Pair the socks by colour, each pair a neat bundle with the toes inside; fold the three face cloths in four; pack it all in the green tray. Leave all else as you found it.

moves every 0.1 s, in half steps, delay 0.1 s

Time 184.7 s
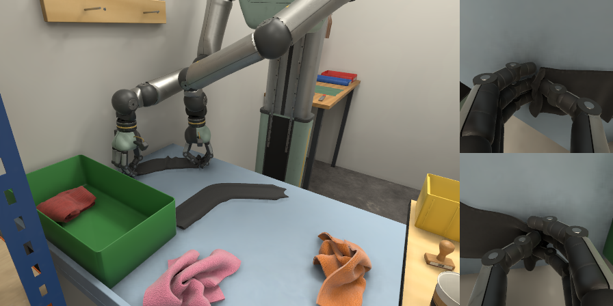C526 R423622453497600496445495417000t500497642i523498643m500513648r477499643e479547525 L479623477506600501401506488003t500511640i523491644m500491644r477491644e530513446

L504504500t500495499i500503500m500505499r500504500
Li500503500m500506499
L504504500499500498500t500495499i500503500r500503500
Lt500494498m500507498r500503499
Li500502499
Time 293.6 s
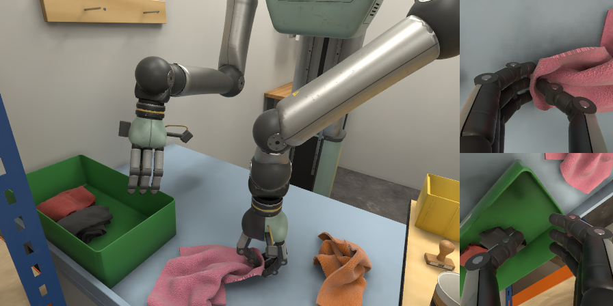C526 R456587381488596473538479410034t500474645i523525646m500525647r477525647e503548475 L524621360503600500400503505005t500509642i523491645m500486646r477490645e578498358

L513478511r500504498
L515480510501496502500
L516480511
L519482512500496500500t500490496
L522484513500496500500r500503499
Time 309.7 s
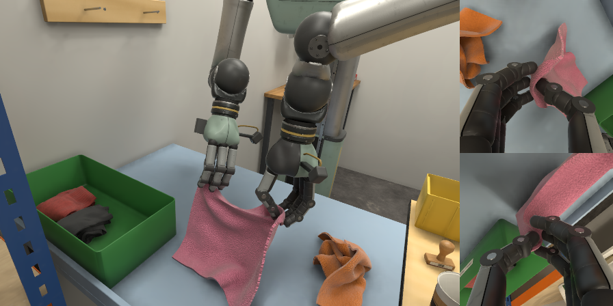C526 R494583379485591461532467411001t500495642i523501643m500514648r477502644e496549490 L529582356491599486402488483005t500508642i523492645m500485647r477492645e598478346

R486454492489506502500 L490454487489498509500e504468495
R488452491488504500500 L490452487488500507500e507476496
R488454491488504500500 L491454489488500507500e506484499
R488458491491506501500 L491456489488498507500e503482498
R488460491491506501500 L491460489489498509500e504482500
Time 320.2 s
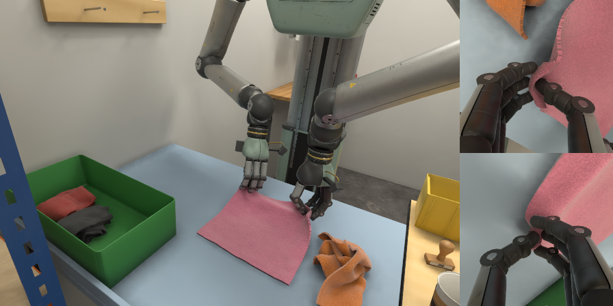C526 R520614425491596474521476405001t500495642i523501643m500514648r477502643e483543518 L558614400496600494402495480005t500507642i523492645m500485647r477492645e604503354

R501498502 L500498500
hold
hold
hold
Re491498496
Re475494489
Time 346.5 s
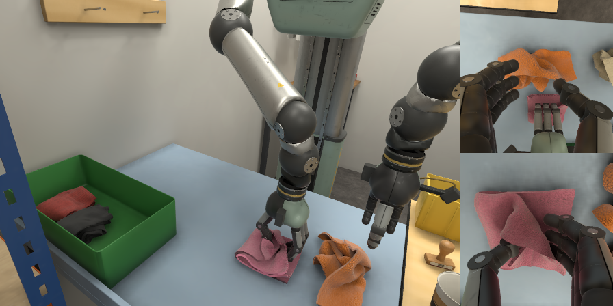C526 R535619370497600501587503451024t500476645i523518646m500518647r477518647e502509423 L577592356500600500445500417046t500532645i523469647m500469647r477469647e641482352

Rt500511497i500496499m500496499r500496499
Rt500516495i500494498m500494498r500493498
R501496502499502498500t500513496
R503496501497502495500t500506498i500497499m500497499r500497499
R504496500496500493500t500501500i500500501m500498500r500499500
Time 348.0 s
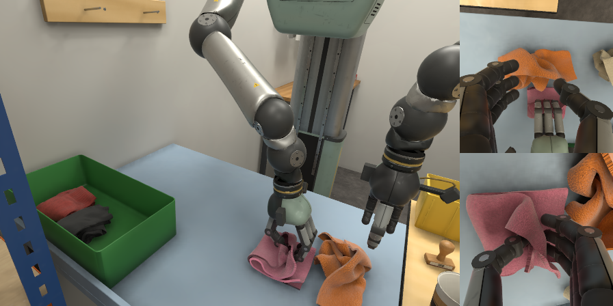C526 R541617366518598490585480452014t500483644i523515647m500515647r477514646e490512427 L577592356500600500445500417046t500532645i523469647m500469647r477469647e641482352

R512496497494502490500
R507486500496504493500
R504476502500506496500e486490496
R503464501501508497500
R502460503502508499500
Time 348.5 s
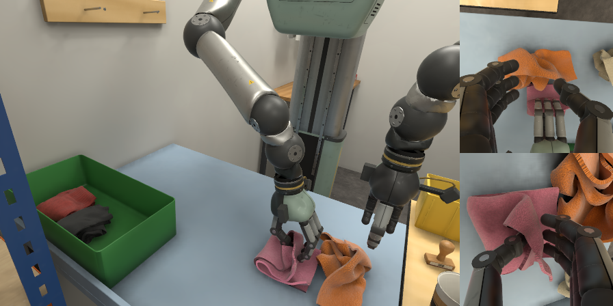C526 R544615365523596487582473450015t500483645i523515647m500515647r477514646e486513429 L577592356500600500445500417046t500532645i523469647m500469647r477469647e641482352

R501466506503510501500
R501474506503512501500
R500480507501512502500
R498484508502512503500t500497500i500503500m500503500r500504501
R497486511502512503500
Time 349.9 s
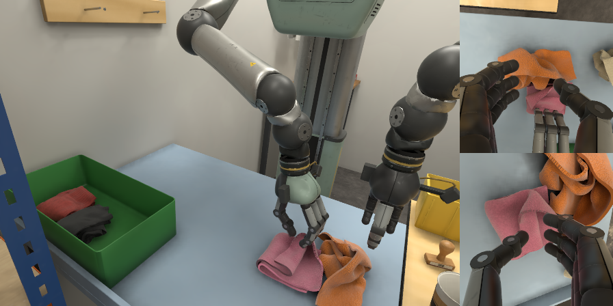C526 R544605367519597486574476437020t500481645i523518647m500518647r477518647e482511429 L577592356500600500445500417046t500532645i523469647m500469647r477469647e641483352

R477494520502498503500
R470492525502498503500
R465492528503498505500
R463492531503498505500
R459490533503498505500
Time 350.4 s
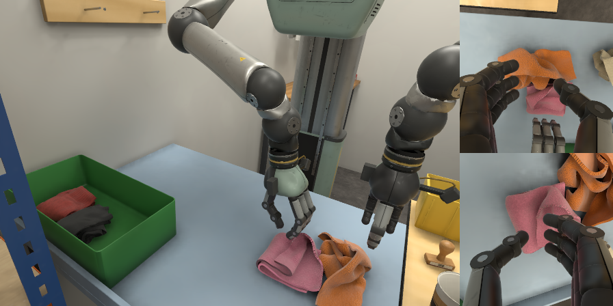C526 R537604372516598488576480438020t500481645i523518647m500518647r477518647e477510431 L577592356500600500445500417046t500532645i523469647m500469647r477469647e641483352

R460490531503498505500
R458490532506498506500
R461490532506498506500
R463490531503498505500
R465492528503498505500
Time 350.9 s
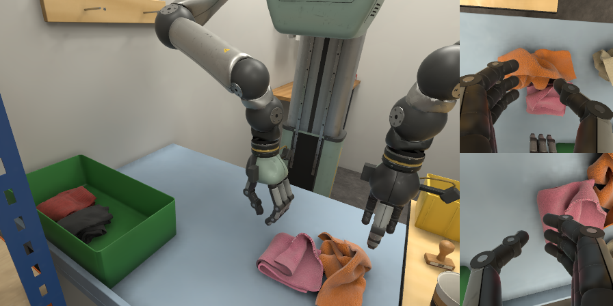C526 R527601379512599492577485438020t500481645i523518647m500518647r477518647e468509435 L577592356500600500445500417046t500532645i523469647m500469647r477469647e641483352

R470494525503498505500
R479494519
R485496514
hold
hold
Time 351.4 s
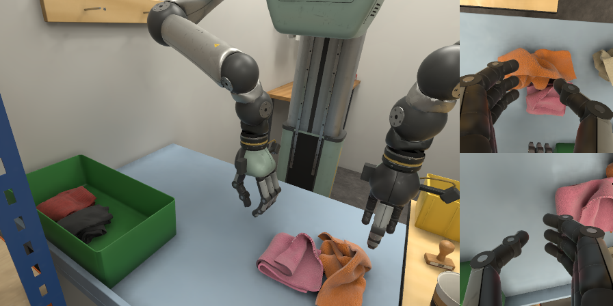C526 R520600385509599493579489439020t500481645i523518647m500518647r477518647e463507438 L577592356500600500445500417046t500532645i523469647m500469647r477469647e641483352

hold
R506502494501498502500t500503500i500497500m500496500r500497500
R513506487t500505500i500495500m500494500r500495500e522494478
R520510479500496500500t500505500i500495500r500495500
R521512473500496500500t500505500i500494500m500494500r500495500
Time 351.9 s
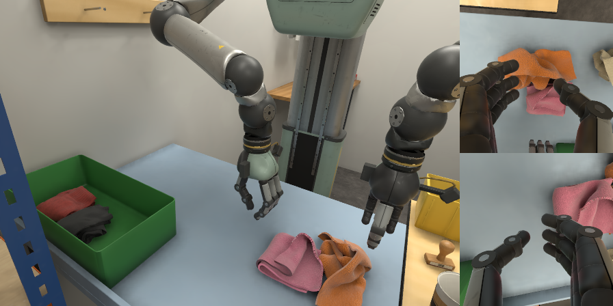C526 R522601382508599494579490440014t500483645i523515647m500514647r477515647e466507436 L577592356500600500445500417046t500532645i523469647m500469647r477469647e641483352

R524516474501494502500t500502499i500499499m500498499r500499499
R526516473501494502500t500507498i500496499m500496499r500496499
R522518475499494503500t500502500i500498500m500499500r500498500
R517518478498494501500t500505498i500497499m500497499r500497499
R516518484498494501500t500509496i500495498m500494498r500495498
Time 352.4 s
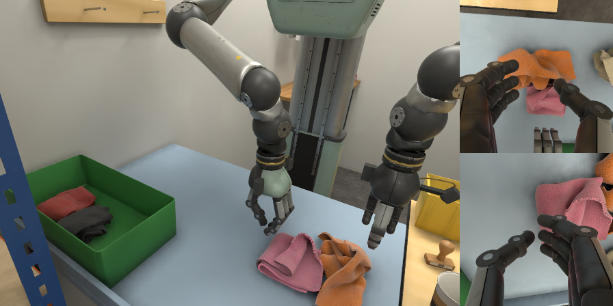C526 R528606375507600496583491444004t500489644i523510646m500510647r477511646e476508430 L577592355500600500445500417046t500532645i523469647m500469647r477469647e641483352

R512518488500496500500t500499500i500500501m500499500r500501500
R509518492500498500500t500502500i500499500m500499500r500499500
R507520496
R505520497t500497502i500501500m500502500r500501501
R505520497r500501501
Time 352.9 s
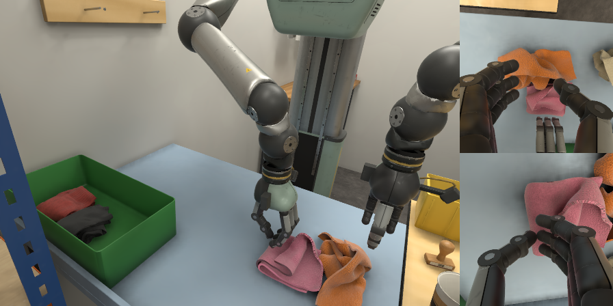C526 R531612371507600496584492446000t500492643i523508646m500508646r477509645e484509427 L577592355500600500445500417046t500532645i523469647m500469647r477469647e641483352

R503520498
R503518501
R501514502
R499510503
hold
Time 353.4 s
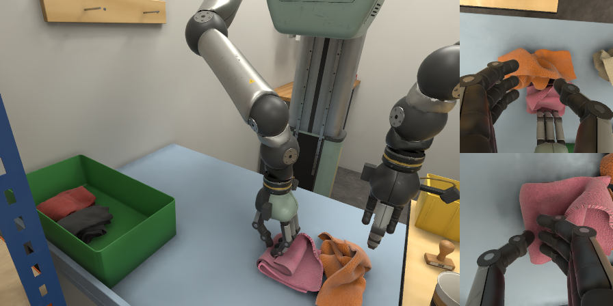C526 R532617371507600496584492446004t500489645i523509646m500510646r477510646e488511427 L577592355500600500445500417046t500532645i523469647m500469647r477469647e641483352

R499500503
hold
hold
Rm500500501
Ri500501501
R499500503
hold
hold
R499500503
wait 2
R499500503
R499502503
Rm500501500r500500501
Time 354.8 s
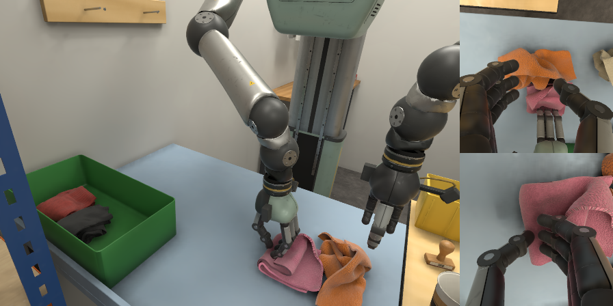C526 R532618371507600496584492446004t500488645i523510647m500510647r477510646e488512427 L577592356500600500445500417046t500532645i523469647m500469647r477469647e641483352

hold
Ri500500499
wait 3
R498500504m500500499
R494500506r500500499
R490500511i500500501
R483500515
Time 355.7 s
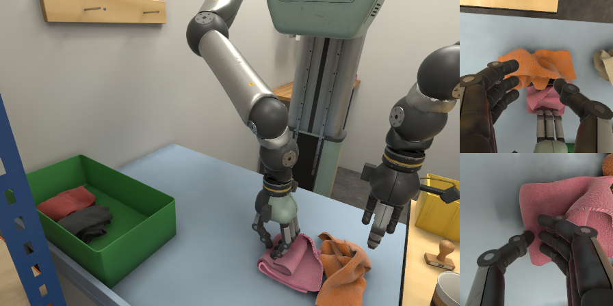C526 R532618371507600496584491447004t500488645i523510646m500510646r477510647e488512427 L577592356500600500445500417046t500532645i523469647m500469647r477469647e641483352

R477502516m500500501
R477502516
R478500518
R480500517
R480500517
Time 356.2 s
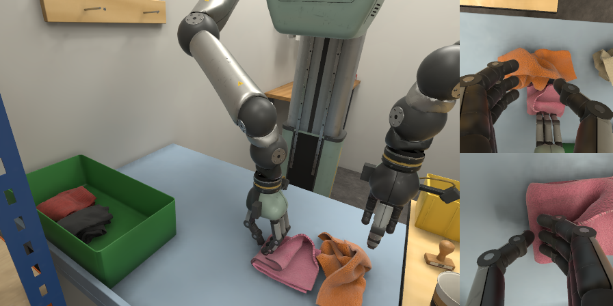C526 R527619374507600496584492446004t500488645i523510647m500510647r477510646e482512430 L577592356500600500445500417046t500532645i523469647m500469647r477469647e641483352

R480500517
R480502517
R481502516
R488502512
R494500506
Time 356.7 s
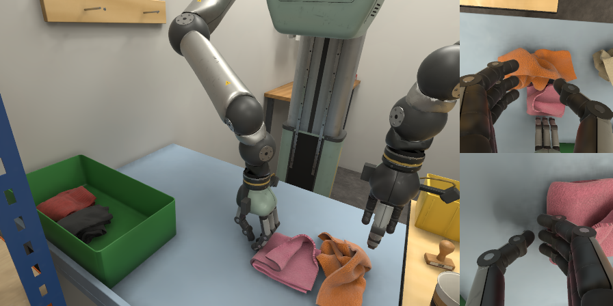C526 R521619378507600496584492446004t500488645i523510647m500510647r477510646e476513433 L577592356500600500445500417046t500532645i523469647m500469647r477469647e641483352

R499500503
hold
hold
hold
R501492502500502500500
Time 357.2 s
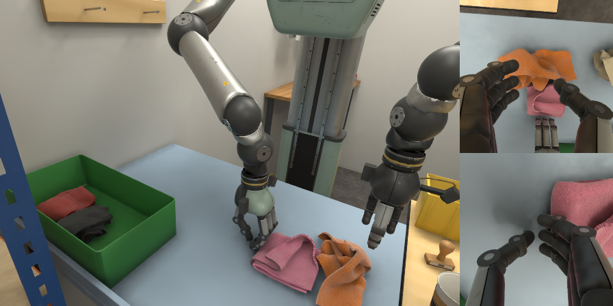C526 R521620378507600496584492446004t500488645i523510647m500510647r477510646e476513434 L577592355500600500445500417046t500532645i523469647m500469647r477469647e641483352

R503484501
R506478499500504500500
R511476498498508501500
R514476496498510501500
R517480493500508500500
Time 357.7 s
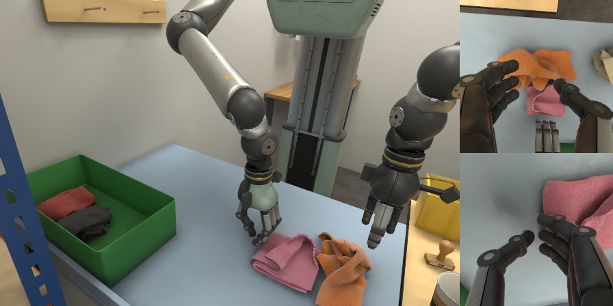C526 R523615377507600495581492443004t500488645i523510647m500510647r477510646e476512433 L577592355500600500445500417046t500532645i523469647m500469647r477469647e641483352

R519488489500506500500
R523496488500504500500
R525500487
R524502486
R517506490
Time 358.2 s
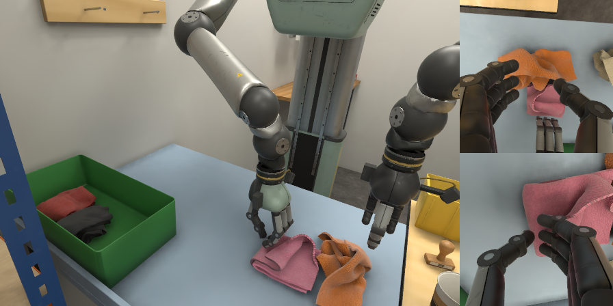C526 R529614373507600495579492439004t500488645i523510647m500510647r477510646e481512430 L577592355500600500445500417046t500532645i523469647m500469647r477469647e641483352

R510508497
R501512502
R499514503
R500514504
R499510503
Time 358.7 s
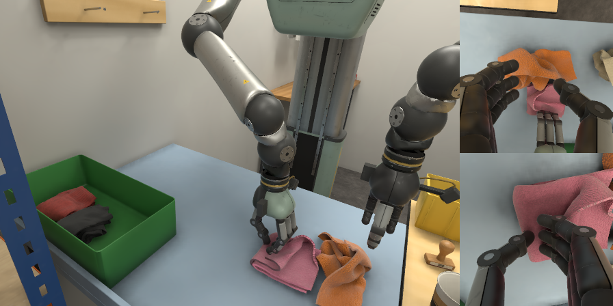C526 R531617372507600495579492439004t500488645i523510647m500510647r477510646e485513429 L577592356500600500445500417046t500532645i523469647m500469647r477469647e641483352

R499506503
hold
R499498503
Rr500501501
hold
R499500503
R499502503
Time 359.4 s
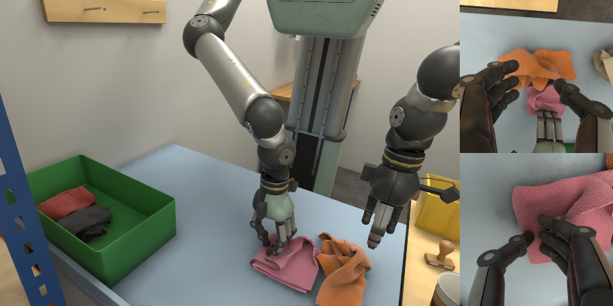C526 R531618372506600495579492439004t500488645i523510647m500510647r477510647e486513429 L577592356500600500445500417046t500532645i523469647m500469647r477469647e641483352

hold
hold
R499500503
R499502503
hold
Ri500500499
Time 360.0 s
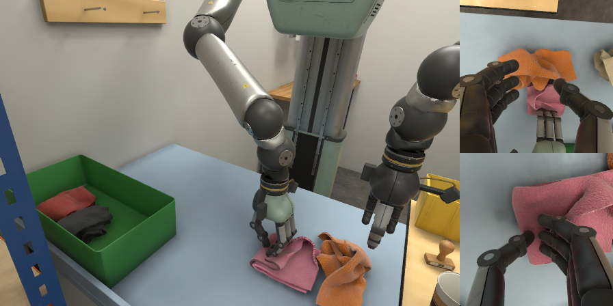C526 R531619372507600495579492439004t500488645i523510647m500510647r477510647e486514429 L577592356500600500445500417046t500532645i523469647m500469647r477469647e641483352

R499502503
hold
hold
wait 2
R501500502497500495500t500497500i500503501m500503500r500504501
R503500501492500491500
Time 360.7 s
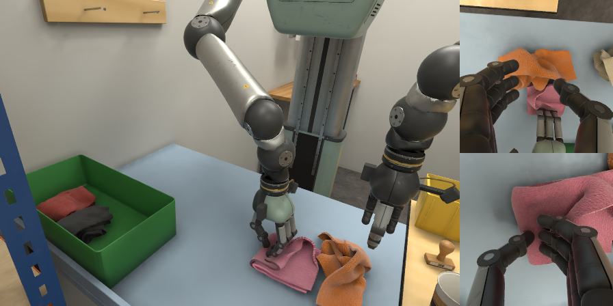C526 R531619372507600495579491439004t500488645i523510646m500510647r477509647e486514429 L577592356500600500445500417046t500532645i523469647m500469647r477469647e641483352

R504500500t500494500i500507501m500506500r500508501
R504500500499500498500t500496500i500504501m500504500r500506500
R506500499503500501500t500493500i500508500m500507500r500509500
R508498498i500505500
R508498498501500502500t500491500i500509500m500509500r500510500
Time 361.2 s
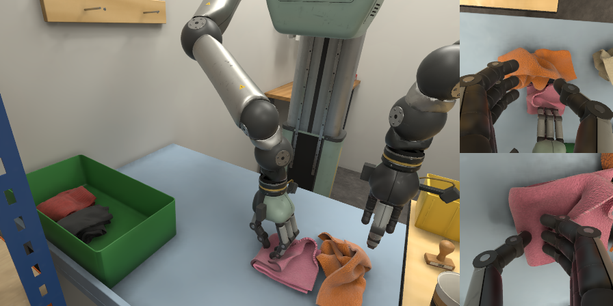C526 R532619371510599493579488439013t500484644i523515646m500515646r477515646e485514430 L577591356500600500445500417046t500532645i523469647m500469647r477469647e641483352

R504498500t500492501i500507501r500508501
R503500501501500502500t500490501i500510501m500510501r500510501
R503500501501500502500t500491501i500508501m500508501r500509501
R506498499t500494500i500510500m500509500r500510500
R506498499501500502500t500498500i500508500m500507500r500508500
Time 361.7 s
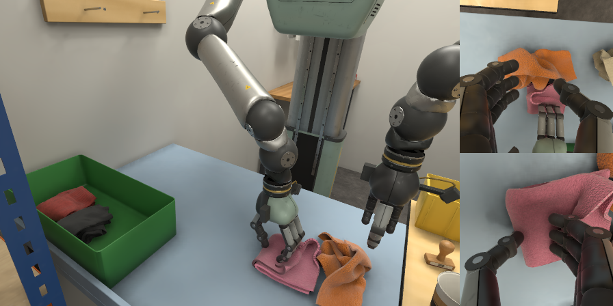C526 R533619370509599494579489439035t500473645i523525647m500526646r477526647e488514429 L577591356500600500445500417046t500532645i523469647m500469647r477469647e641483352

R503498498t500499500i500508500m500506500r500507500
R503498498t500498500i500508500m500502501r500507500
R504498500m500499501
R504498500t500496500i500505500m500499500r500505500
R504498500t500496500i500501500m500501500r500504500
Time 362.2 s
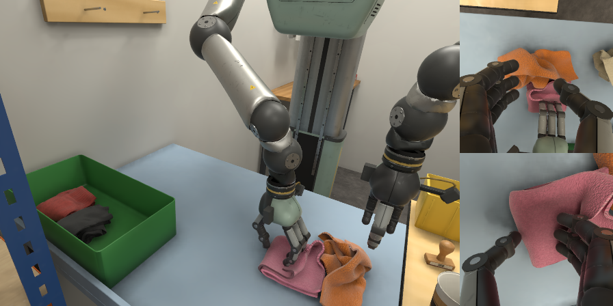C526 R534619369508600494579490439043t500470645i523535647m500531647r477535646e490514428 L577592355500600500445500417046t500532645i523469647m500469647r477469647e641483352

R504498500501500502500t500496500i500498500
R504498500t500496500i500498500m500504500r500504500
R503498498r500502500
R503498498t500495500i500502500m500506500r500504500
R504498500t500497500i500501500m500504500r500502500
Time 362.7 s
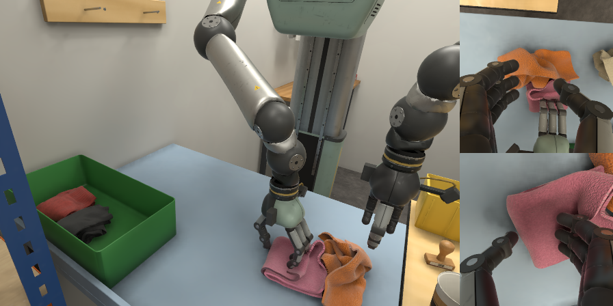C526 R535619368507600495579491439050t500466645i523534647m500533647r477538646e493513427 L577592355500600500445500417046t500532645i523469647m500469647r477469647e641483352

R503498501t500495500i500504500m500508500r500505500
R503498501t500498500i500502500m500502500r500502500
R504498500t500495500i500505500m500504500r500505500
R504498500t500498500i500502500m500501500r500502501
R504498500t500494500i500505500m500504500r500505500
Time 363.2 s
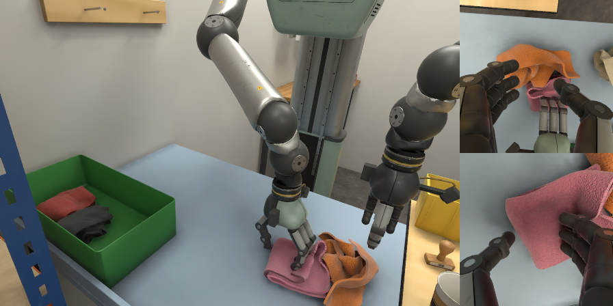C526 R537619367507600495579491439060t500461645i523538646m500538647r477542646e494513426 L577592356500600500445500417046t500532645i523469647m500469647r477469647e641483352

R504498500t500498500i500502500m500501500r500502500
R504498500501500502500t500495500i500505500m500505500r500504500
R504498500t500498500i500502500m500502500r500501500
R504498500t500495500i500505500m500505500r500505500
R504498500t500498500i500502500m500502500r500502500
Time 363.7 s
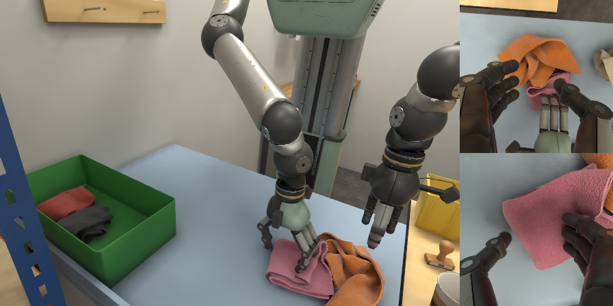C526 R538619367506600495579492439068t500457645i523542646m500542647r477545646e497513425 L577592356500600500445500417046t500532645i523469647m500469647r477469647e641483352

R504498500t500495500i500505500m500505500r500505500
R504496500t500498500i500502500m500502500r500502500
R504496500t500495500i500505500m500505500r500505500
R502498499t500498500i500502500m500502500r500503500
R502498499t500495500i500505500m500505500r500503500
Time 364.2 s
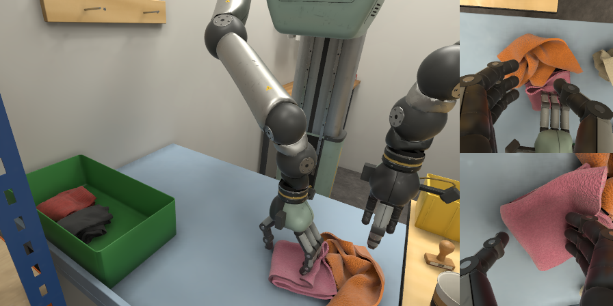C526 R539619366507600495579492439077t500452645i523546647m500547647r477549646e499512425 L577592356500600500445500417046t500532645i523469647m500469647r477469647e641483352

R503498501t500493500i500507500m500507500r500504500
Rt500491500i500509500m500508500r500507500
hold
Rr500503500
Rm500502500
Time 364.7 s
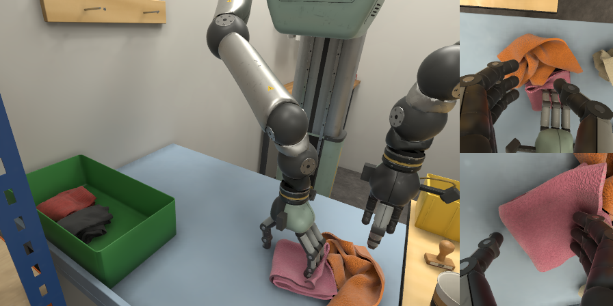C526 R540619365506600495579492439092t500444645i523554647m500554647r477555647e500512424 L577592356500600500445500417046t500532645i523469647m500469647r477469647e641483352

hold
R501498502
hold
hold
hold
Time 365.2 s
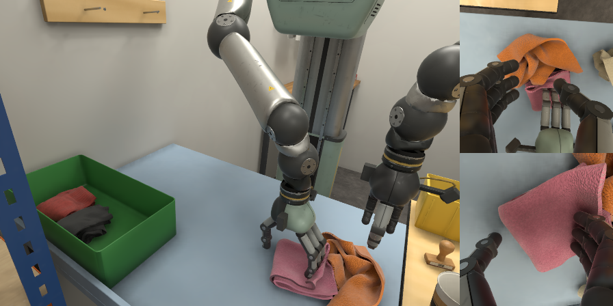C526 R540619365507600495579492439095t500443645i523555647m500556647r477556647e501512424 L577592356500600500445500417046t500532645i523469647m500469647r477469647e641483352

R499492505500498500500
R499486505
R498480504497496499500
R498476504497494499500
R498474504499494498500
R498476504499494498500t500503500i500498500m500499500r500498500
